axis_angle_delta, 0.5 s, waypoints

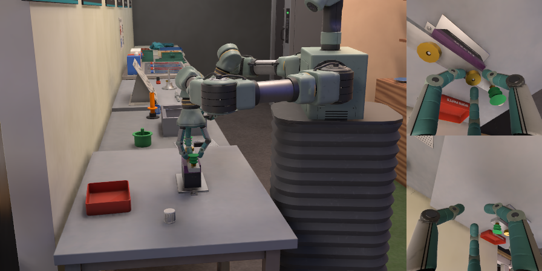R 460 -155 190, 40 6 -91, -31 95 -7, 43, tips 0 -30 147, 26 15 147, -26 15 147. L 476 144 122, -2 10 -99, -99 16 4, 37, tips 0 25 147, 23 -13 147, -23 -13 147. Base. Camera 311 1575 579, 9 -96 -27, -100 -9 -1

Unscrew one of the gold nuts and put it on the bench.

right position: 0.0 -0.1 -0.1; thumb: 0.0 -0.2 0.0; index: 0.0 -0.1 0.0; middle: 0.0 -0.1 0.0
left position: 0.0 0.0 -0.5; rotation: -0.44 -0.71 0.56 0.1; gripper: 1.2; thumb: 0.0 -0.6 0.0; index: -0.5 0.3 -0.1; middle: 0.6 0.4 0.0
base: 0.0 -0.1 0.0
